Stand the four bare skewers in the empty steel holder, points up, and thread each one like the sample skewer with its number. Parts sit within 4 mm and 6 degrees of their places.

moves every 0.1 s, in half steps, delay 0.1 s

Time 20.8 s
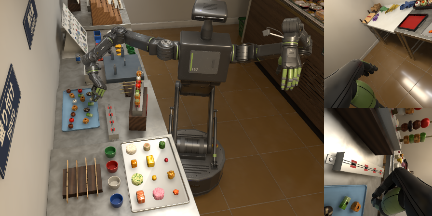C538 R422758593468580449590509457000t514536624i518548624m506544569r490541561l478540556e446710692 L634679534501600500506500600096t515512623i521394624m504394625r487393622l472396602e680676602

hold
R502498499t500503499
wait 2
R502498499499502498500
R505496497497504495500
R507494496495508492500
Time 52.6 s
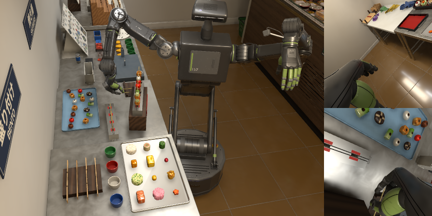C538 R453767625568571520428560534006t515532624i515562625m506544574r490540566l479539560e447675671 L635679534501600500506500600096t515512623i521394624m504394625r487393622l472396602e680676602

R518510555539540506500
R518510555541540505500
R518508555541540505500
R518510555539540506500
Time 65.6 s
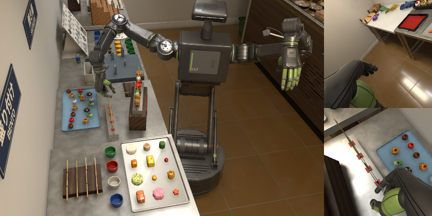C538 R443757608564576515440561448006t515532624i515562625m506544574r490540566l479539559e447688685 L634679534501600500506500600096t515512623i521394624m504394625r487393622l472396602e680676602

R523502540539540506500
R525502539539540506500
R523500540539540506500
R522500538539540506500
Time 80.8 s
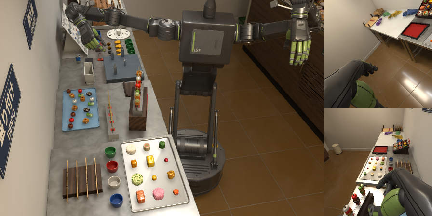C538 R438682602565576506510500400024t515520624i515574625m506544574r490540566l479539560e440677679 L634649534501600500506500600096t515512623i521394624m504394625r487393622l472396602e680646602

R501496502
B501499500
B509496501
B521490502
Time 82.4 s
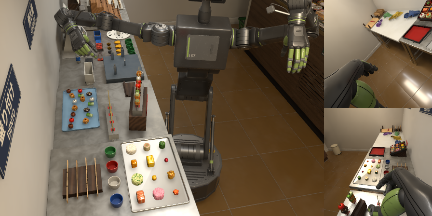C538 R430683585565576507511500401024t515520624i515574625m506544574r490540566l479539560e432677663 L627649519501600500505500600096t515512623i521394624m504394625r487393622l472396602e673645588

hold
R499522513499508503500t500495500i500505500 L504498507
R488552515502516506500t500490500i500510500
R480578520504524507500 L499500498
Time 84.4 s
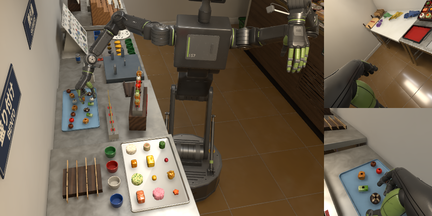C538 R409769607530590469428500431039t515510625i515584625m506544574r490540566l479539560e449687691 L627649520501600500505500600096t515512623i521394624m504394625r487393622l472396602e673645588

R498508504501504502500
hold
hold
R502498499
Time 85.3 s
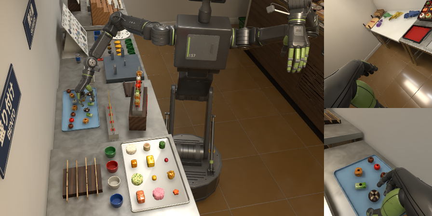C538 R407774606531591472426505433033t515514625i515580625m506544574r490540566l479539560e445687687 L627649520501600500505500600096t515512623i521394624m504394625r487393622l472396602e673645588

R494524490507500493500i500495500
R498522497t500503500
R502518499t500503500i500497500m500500499r500500499l500500499
R504516502t500502500i499500500m499500500r500501500l500499500
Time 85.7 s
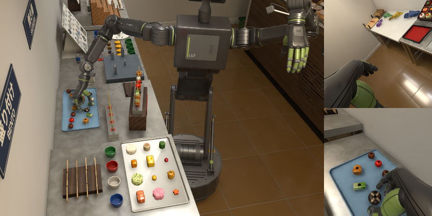C538 R405780603537590477427513433027t515517625i515575625m506544574r490540566l479539560e441689681 L627649520501600500505500600096t515512623i521394624m504394625r487393622l472396602e673645588

R503510501l500499500
Ri500501500m500500501r500500501l500500501
R501502502l500501500
hold
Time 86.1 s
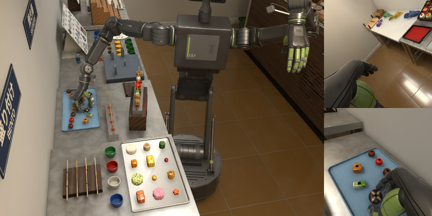C538 R405782603536590476426512434024t515519625i516573625m506543574r490540566l479539560e441691680 L627649520501600500505500600096t515512623i521394624m504394625r487393622l472396602e673645588

hold
R505502504492500510500t500506500i499497501
R506502506483500518500
R506500506487500513500t500505500i500495500
R504500502t500505500i500493500
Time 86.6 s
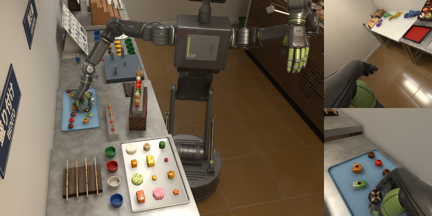C538 R405782603530591471426503433019t515524625i515571626m506543574r490540566l479539560e444695684 L627649520501600500505500600096t515512623i521394624m504394625r487393622l472396602e673645588

Rt500503499i500495499
Rt500504499i500494499m500500497r500500498l500500498
Rt500505498r500500497
Rt500505499m500500497r500500497l501500497
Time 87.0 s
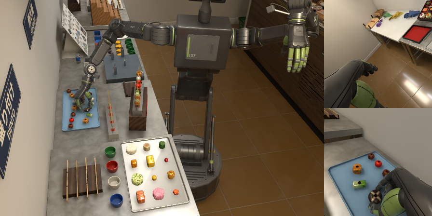C538 R405782604528591469426500433017t515524625i515569626m506544574r490540566l478539559e445696685 L627649520501600500505500600096t515512623i521394624m504394625r487393622l472396602e673645588

Rm500500497r500500497
R501498502
Rm500500498r500501498l500501498
R500496500
R502494499
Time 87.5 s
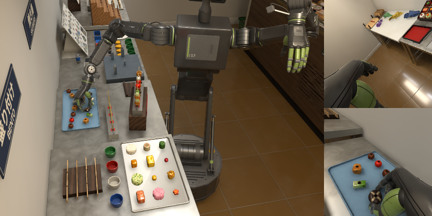C538 R405782604529591469426500433017t515524624i515569626m506544569r490541561l479540555e445696685 L627649520501600500505500600096t515512623i521394624m504394625r487393622l472396602e673645588

R502490499
R503472501
R506452501501496502500
R517434501501486502500
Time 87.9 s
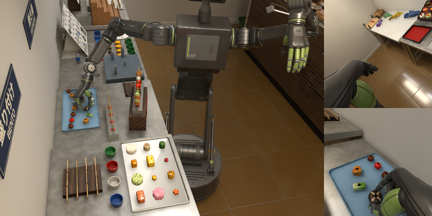C538 R405779604529591469426500433017t515524624i515569626m506544569r490541561l479540555e445694686 L627649520501600500505500600096t515512623i521394624m504394625r487393622l472396602e673645588

R531424499500474500500
R543422496499462498500
R552422495499452498500
R556420495500450500500
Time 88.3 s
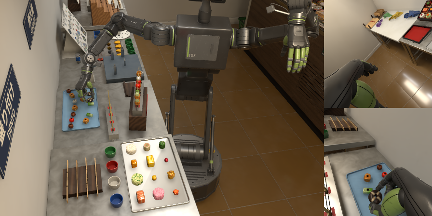C538 R412763604534591476442500418017t515524624i515569626m506544569r490541561l479540555e448688690 L627649520501600500505500600096t515512623i521394624m504394625r487393622l472396602e673645588

R558420494500450500500
R558422494499450498500
R556426495499450498500
R546438494501458497500
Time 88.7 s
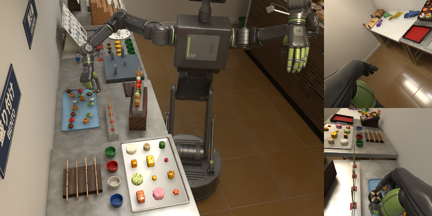C538 R425747603540591490476500403017t515524624i515569626m506544569r490541561l479540555e450686692 L627649520501600500505500600096t515512623i521394624m504394625r487393622l472396602e673645588

R535452495501470497500
R518474498500484500500
R507490500500494500500
hold
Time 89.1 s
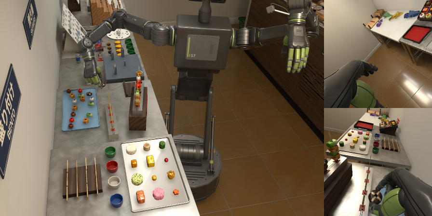C538 R431739603541591498495500400017t515524624i515569626m506544569r490541561l479540555e449685691 L627649520501600500505500600096t515512623i521394624m504394625r487393622l472396602e673645588

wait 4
R502498499
hold
hold
hold
R530502495
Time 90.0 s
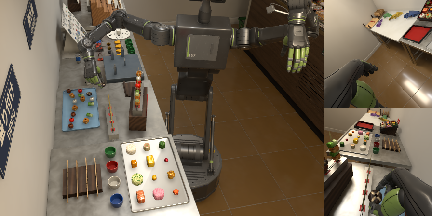C538 R431738603542591498495500400017t515524624i515569626m506544569r490541561l479540555e448685691 L627649520501600500505500600096t515512623i521394624m504394625r487393622l472396602e673645588

R552506493
R542508495
R516512499
R504522500
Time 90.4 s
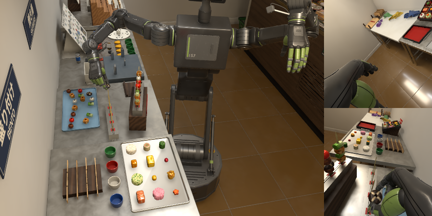C538 R438740602542591498495500400017t515524624i515569626m506544569r490541561l479540555e450684693 L627649520501600500505500600096t515512623i521394624m504394625r487393622l472396602e673645588

R500532500
R500540500
R501548502
R501562502
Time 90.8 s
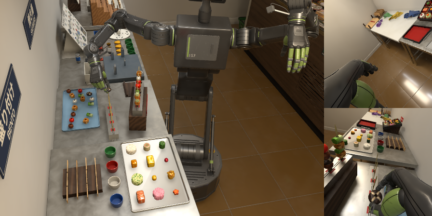C538 R438747602542591498495500400017t515524624i515569626m506544569r490541561l479540555e449686692 L627649520501600500505500600096t515512623i521394624m504394625r487393622l472396602e673645588

R503574501
R502576499
R501570502
R501552502
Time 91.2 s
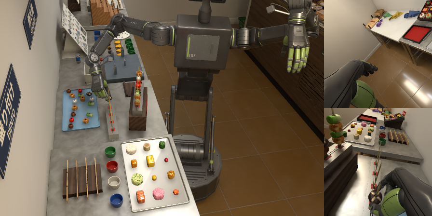C538 R438762602542591498495500400017t515524624i515569626m506544569r490541561l479540555e447691689 L627649520501600500505500600096t515512623i521394624m504394625r487393622l472396602e673645588

R501532502
R502512499
R503502501
hold
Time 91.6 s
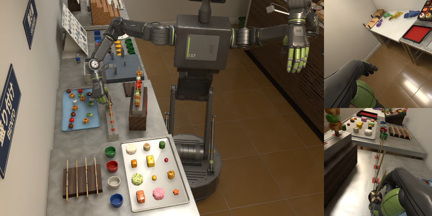C538 R438770602542591498495500400017t515524624i515569626m506544569r490541561l479540555e447695687 L627649520501600500505500600096t515512623i521394624m504394625r487393622l472396602e673645588

hold
hold
hold
R500498500t500502500i501498500
R500500500t500499500i500499500
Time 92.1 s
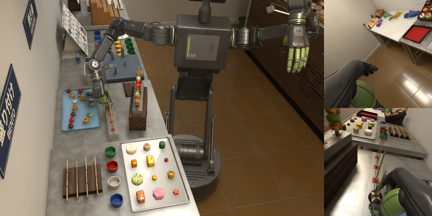C538 R438770602542591498495500400017t515524624i515569626m506544569r490541561l479540555e447694688 L627649520501600500505500600096t515512623i521394624m504394625r487393622l472396602e673645588

R500498500t500498500i500502500
R497494499t500496500i500504500
R479484501t500490500i500512499m500500501r500500501l500500501
R456476505t500489500i500513499m500500502r500500502l500499502
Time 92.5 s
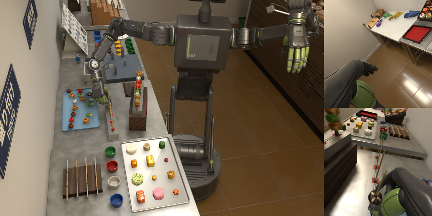C538 R438770602542591498495500400021t515522624i515571626m506544569r490541561l479540555e447695687 L627649520501600500505500600096t515512623i521394624m504394625r487393622l472396602e673645588

R430476514500508500500i500508500m500500504r500499503l500498503
R415484526500516500500t500497500i500503500m500500504r500499503
R409498539500524500500l500500502
R407510548500530500500r500500502
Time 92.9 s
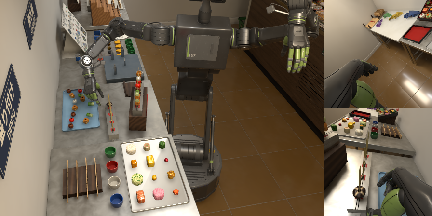C538 R424766605542591495489500401037t515511625i515583626m506544572r491540564l478539558e446695686 L627649520501600500505500600096t515512623i521394624m504394625r487393622l472396602e673645588

R407514552500534500500m500500501l501500501
R409516554501536502500
R409516551501536502500l500500501
R413514549500534500500i500499500
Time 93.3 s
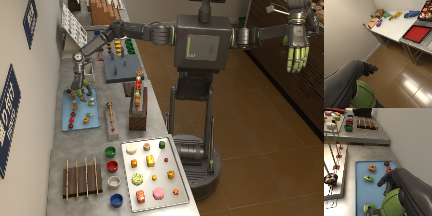C538 R404769615540591485466500406037t515511625i515583626m506544574r491540566l479539559e446698686 L627649520501600500505500600096t515512623i521394624m504394625r487393622l472396602e673645588

R424512541500528500500
R444508531501522502500
R470504517
R492500505501504502500
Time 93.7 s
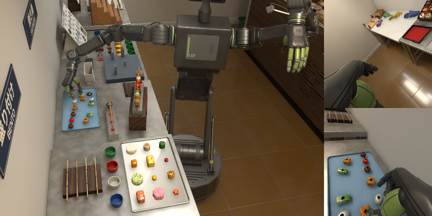C538 R386772624536591477446500416037t515511625i515582626m506544574r491540566l478539560e445703682 L627649520501600500505500600096t515512623i521394624m504394625r487393622l472396602e673646588

hold
hold
R498510494500498500500t500504500i500495500
R496524486500496500500
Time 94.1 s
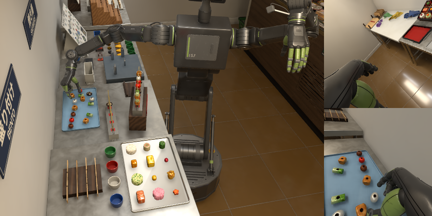C538 R386772624535591477445500416037t515511625i515582626m506544574r491540566l478539560e445703682 L627649520501600500505500600096t515512623i521394624m504394625r487393622l472396602e673646588

R495532484t500504500i500495500
R495536489t500504500i500495500
R500530496t500504500i500495500
R503520498t500504500i500494500e502524489
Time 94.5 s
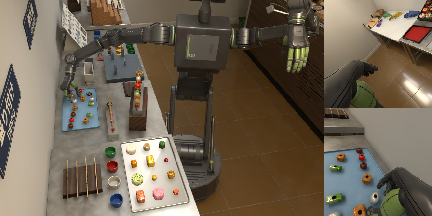C538 R384779621536591478447500415029t515516625i515576626m506544574r491540566l478539560e443707676 L627649520501600500505500600096t515512623i521394624m504394625r487393622l472396602e673645588

R503508501t500504500i500494500
Rt500505500i500494500
R501498502t500505500i500494500
Rt500505500i500494500
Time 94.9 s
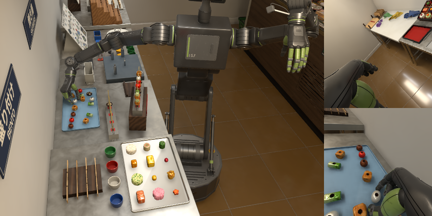C538 R384782621536591477447500415020t515521625i515568626m506544574r491540566l478539560e443711675 L627649520501600500505500600096t515512623i521394624m504394625r487393622l472396602e673646588

Rt500505500i500494500
R502496499t500503499i500496499
Rt500505499i501495498m500500498r499501498l501500498
R501494502m500500497r500500497l501500497
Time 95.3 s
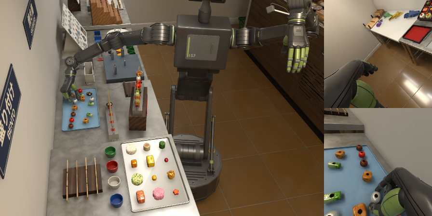C538 R384782621536591478447500415015t515524625i515564626m506544574r490540566l478539560e443710675 L627649520501600500505500600096t515512623i521394624m504394625r487393622l472396602e673645588

R501492502t500508499i501494499m500500497r500500497
R502488499500498500500m500500497r500500497l500500498
R505470497
R510448494500496500500
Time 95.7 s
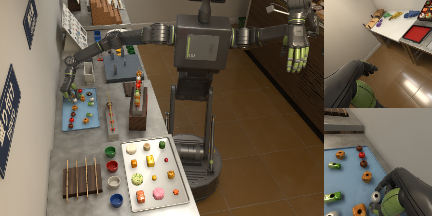C538 R384780621536591478447500415014t515525625i515564626m507544570r490540562l479539556e443710675 L627649520501600500505500600096t515512623i521394624m504394625r487393622l472396602e673645588

R529438482500488500500t501506499m500500498r500501499l500501499
R549436466500480500500
R565440454500472500500
R574444448500468500500
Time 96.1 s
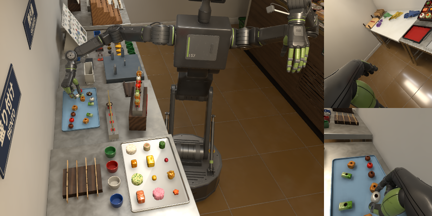C538 R392768616538591482456500410014t515525625i515564626m507544568r490541561l479540555e444703681 L627649520501600500505500600096t515512623i521394624m504394625r487393622l472396602e673646588

R577446446499468498500
R577448446499468498500
R577448446500468500500e492466498
R579448445500468500500e488464493
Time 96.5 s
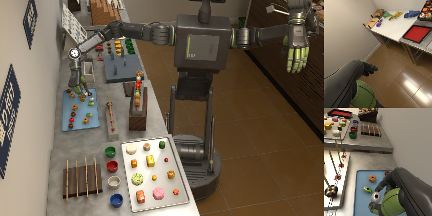C538 R408757605541591492479500402014t515525625i515564626m507544568r490541561l479540555e444697683 L627649520501600500505500600096t515512623i521394624m504394625r487393622l472396602e673645588

R580448447499468498500e487474487
R578446448499468498500e485484481
R578446448499468498500e482484476
R575450447499468498500
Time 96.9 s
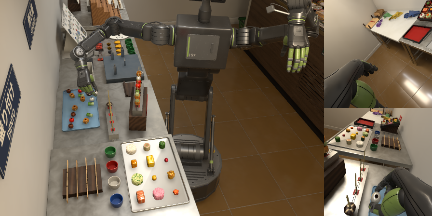C538 R424746594542591501503500400014t515525625i515564626m507544568r490541561l479540555e441691680 L627649520501600500505500600096t515512623i521394624m504394625r487393622l472396602e673645588

R565458456500474500500
R549466469500480500500
R528480484
hold
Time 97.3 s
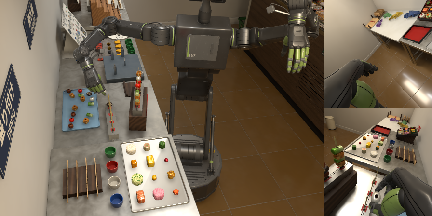C538 R437738586541591509521500402014t515525625i515564626m507544568r490541561l479540555e437688675 L627649520501600500505500600096t515512623i521394624m504394625r487393622l472396602e673645588

R501498502
hold
hold
hold
R521500503500498500500
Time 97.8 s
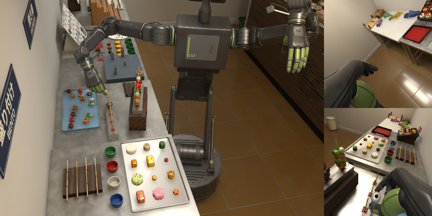C538 R437738586541591509521500402014t515525625i515564626m507544568r490541561l479540555e437688674 L627649520501600500505500600096t515512623i521394624m504394625r487393622l472396602e673645588

R537504505500496500500
R528508503
R511514502
R503522501
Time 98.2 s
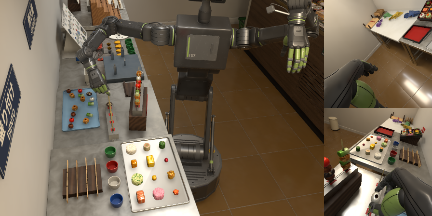C538 R442739586541591510522500403014t515525625i515564626m507544568r490541561l479540555e437688675 L627649520501600500505500600096t515512623i521394624m504394625r487393622l472396602e673645588

R500530500
R501540502
R501548502
R501562502
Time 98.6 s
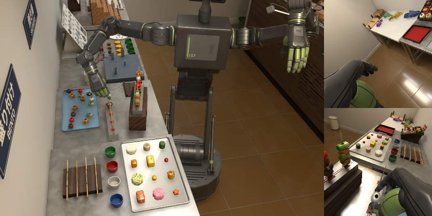C538 R442746586541591510522500403014t515525625i515564626m507544568r490541561l479540555e437688674 L627649520501600500505500600096t515512623i521394624m504394625r487393622l472396602e673645588

R501572502e493516481
R501574502e494518483
R501568502
R501552502
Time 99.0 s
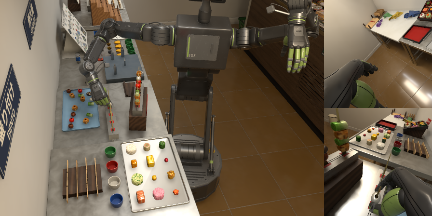C538 R442761586541590510522500403014t515525625i515564626m507544568r490541561l479540555e435691671 L627649520501600500505500600096t515512623i521394624m504394625r487393622l472396602e673645588

R501532502
R501514502
hold
hold
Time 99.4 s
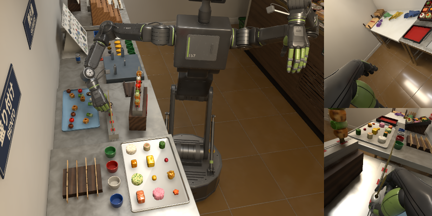C538 R442769586541591510522500402014t515525625i515564626m507544568r490541561l479540555e434692668 L627649520501600500505500600096t515512623i521394624m504394625r487393622l472396602e673645588

hold
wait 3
R504496502
hold
hold
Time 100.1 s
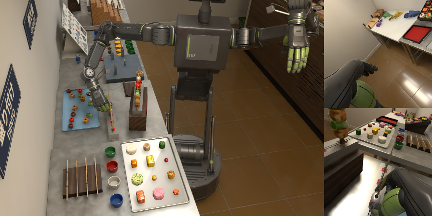C538 R442769586541591509522500402014t515525625i515564626m507544568r490541561l479540555e435692668 L627649520501600500505500600096t515512623i521394624m504394625r487393622l472396602e673645588

R501498502
Rt500505499i500495499
Rt500502500i500498500
R501500502t500499500i500501500
